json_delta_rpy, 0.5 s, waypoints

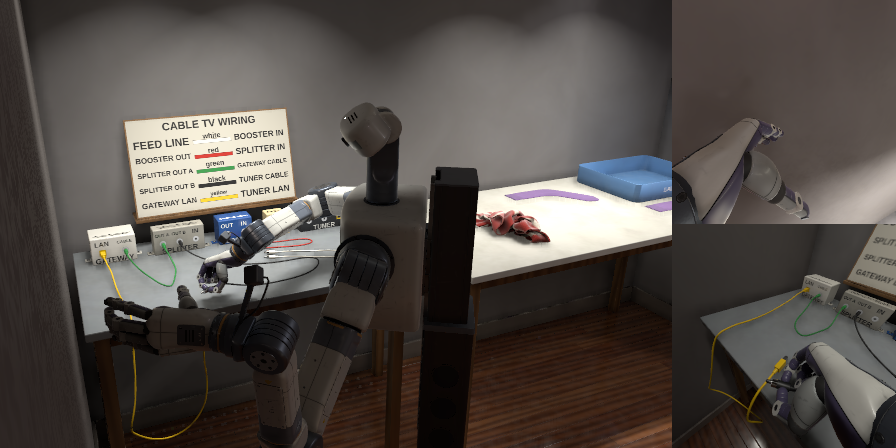R 543 -164 45, 24 40 -89, 87 -50 1, 1, tips 18 33 107, 19 55 108, 7 44 64, -9 41 57, -21 40 52. L 370 502 385, 75 -66 1, -66 -75 -9, 96, tips 15 12 123, 21 -106 124, 4 -106 125, -13 -107 122, -28 -104 102. Base. Camera -66 1326 849, 15 -92 -36, -99 -16 0

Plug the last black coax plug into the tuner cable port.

{"right": {"position": {"x": -31.7, "y": -90.3, "z": 79.0}, "rotation": {"roll": 4.2, "pitch": 2.1, "yaw": -13.6}, "grip": 0.00, "thumb": {"thumb_x": 1.0, "thumb_y": 4.8, "thumb_z": -2.9}, "index": {"index_x": 1.2, "index_y": -8.6, "index_z": -4.5}, "middle": {"middle_x": 0.0, "middle_y": 1.7, "middle_z": -1.5}, "ring": {"ring_x": -1.0, "ring_y": 0.9, "ring_z": -0.7}, "little": {"little_x": 0.1, "little_y": 0.7, "little_z": -0.9}}, "left": {"position": {"x": 0.0, "y": 0.0, "z": -0.1}}, "base": {"forward": -0.1, "left": 0.1, "turn_left": 0.0}}
